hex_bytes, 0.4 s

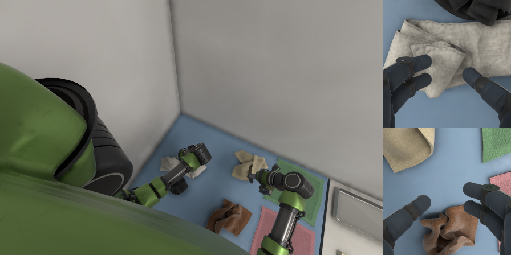R 308 819 162, 0 100 1, 78 0 -63, 36, tips 0 -27 145, 12 26 147, -12 26 147. L -25 897 290, 0 100 0, -91 0 42, 34, tips 0 26 146, 12 -25 147, -12 -25 146. Base. Head 29 60. Camera 1757, 0 86 50, 100 0 0

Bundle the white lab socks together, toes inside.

800800800800800800B7080080080080080080080080080089B9AD6F57FB7E76B0B9F800800800800800800800800800800800800800800
